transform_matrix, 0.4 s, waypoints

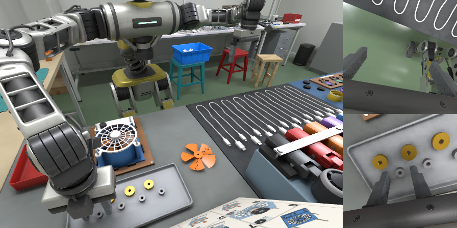R 566 -326 827, 0 0 -100, 23 97 0, 36. L 266 381 972, 0 0 -100, 0 -100 0, 110. Base. Camera 789 -259 1223, -70 38 -60, 47 88 0
right matrix: -0.974 0.225 -0.004 0.566 0.225 0.974 0.000 -0.326 0.004 -0.001 -1.000 0.827; gripper: 0.036
left matrix: 1.000 0.001 0.001 0.266 0.001 -1.000 0.000 0.381 0.001 0.000 -1.000 0.972; gripper: 0.110
base: 0.000 0.000 0.000

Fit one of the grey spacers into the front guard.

right matrix: -0.974 0.226 -0.003 0.566 0.226 0.974 -0.001 -0.326 0.003 -0.001 -1.000 0.818
